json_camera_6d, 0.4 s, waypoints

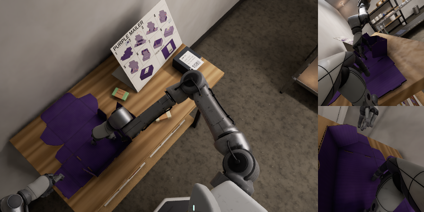R -271 174 1336, -3 43 90, -97 21 -14, 52, tips 11 3 133, 16 95 135, 7 47 78, -11 44 70. L -458 355 1225, 19 20 96, -64 77 -4, 30, tips 14 -19 122, 17 -83 124, 7 -47 80, -11 -43 72. Base. Camera 1303, 2 -43 -90
{"right": {"position": [-0.271, 0.174, 1.336], "rotation": [0.251, 0.876, -0.412, -0.967, 0.213, -0.137], "gripper": 0.052, "thumb": [0.011, 0.003, 0.133], "index": [0.016, 0.095, 0.135], "middle": [0.007, 0.047, 0.078], "ring": [-0.011, 0.044, 0.070]}, "left": {"position": [-0.458, 0.355, 1.225], "rotation": [0.747, 0.606, -0.274, -0.639, 0.768, -0.040], "gripper": 0.030, "thumb": [0.014, -0.019, 0.122], "index": [0.017, -0.083, 0.124], "middle": [0.007, -0.047, 0.080], "ring": [-0.011, -0.043, 0.072]}, "base": [0.000, 0.000, 0.000]}

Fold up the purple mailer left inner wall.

{"right": {"position": [-0.269, 0.180, 1.351], "rotation": [0.248, 0.875, -0.416, -0.968, 0.215, -0.126], "gripper": 0.048, "thumb": [0.011, 0.007, 0.134], "index": [0.016, 0.096, 0.136], "middle": [0.007, 0.047, 0.078], "ring": [-0.011, 0.044, 0.069]}, "left": {"position": [-0.454, 0.359, 1.251], "rotation": [0.752, 0.600, -0.272, -0.632, 0.774, -0.041], "gripper": 0.030, "thumb": [0.015, -0.020, 0.122], "index": [0.016, -0.083, 0.123], "middle": [0.006, -0.047, 0.080], "ring": [-0.011, -0.043, 0.072]}, "base": [0.000, 0.000, 0.000]}
